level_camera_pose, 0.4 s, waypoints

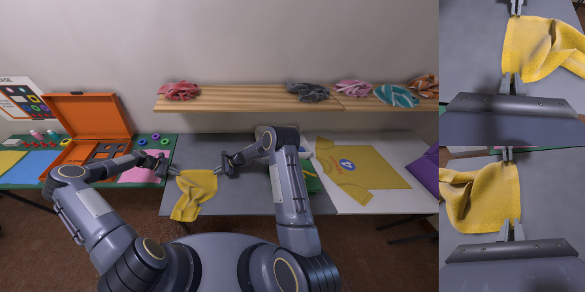R -24 754 471, -73 68 -3, -4 0 100, 8. L -251 754 462, 73 68 2, 4 0 -100, 8. Base. Head 0 48. Camera 772, 0 74 67, 100 0 0
R494689368427568497496500600008 L437688366573568502504500400008 B500500500 E500500

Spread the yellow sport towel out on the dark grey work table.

R495680366424565497496499600005 L438680364577564503504500400004 E501500
